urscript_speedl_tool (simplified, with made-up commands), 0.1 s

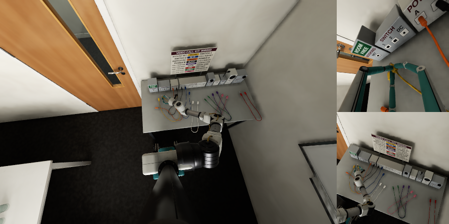R -60 1161 628, -57 52 63, 35 85 -39, 7, tips 0 -5 197, 11 4 199, -12 5 198. Base. Camera 1203, 0 93 36, 100 0 0

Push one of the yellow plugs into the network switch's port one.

speedl(in_tool([0.007, -0.023, 0.036, 0.01, 0.58, 0.39]), a=5)
rq_move(237)
set_thumb([0.000, 0.000, 0.000])
set_index([0.000, 0.000, 0.000])
set_middle([0.000, 0.000, 0.000])
set_base([0.000, 0.000, 0.00])
